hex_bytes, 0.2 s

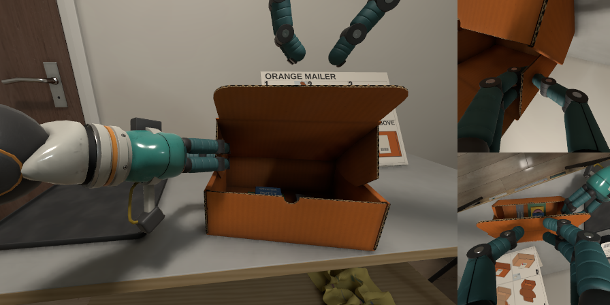R 92 -37 229, -7 99 8, -99 -8 13, 26, tips 0 -22 146, 12 21 147, -12 20 147. L -21 110 298, 62 28 73, -78 26 57, 0, tips 0 6 144, 12 -7 146, -12 -9 147. Base. Head 10 19. Camera 227, 0 32 95, 100 0 0

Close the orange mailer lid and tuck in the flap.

80B8088377FC7E27FFE158008338008007CD8008007CD800800800800800800800FFF8008048108008047F2800800800800800800800800
